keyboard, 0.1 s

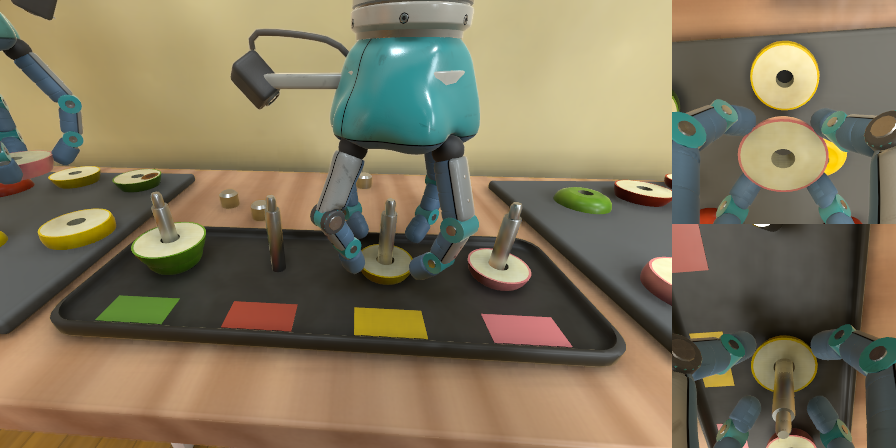R 38 119 180, 0 100 -1, 80 0 60, 48, tips 0 -31 123, 30 0 124, 0 30 123, -30 0 123. L -264 72 230, 1 100 0, 63 0 -78, 47, tips 0 30 123, 31 0 123, 0 -30 123, -29 0 123. Base. Head -2 30. Camera 154, 0 50 87, 100 0 0

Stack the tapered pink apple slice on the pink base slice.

R> d3 r18 w1 z2 L> d18 r4 s3 x14
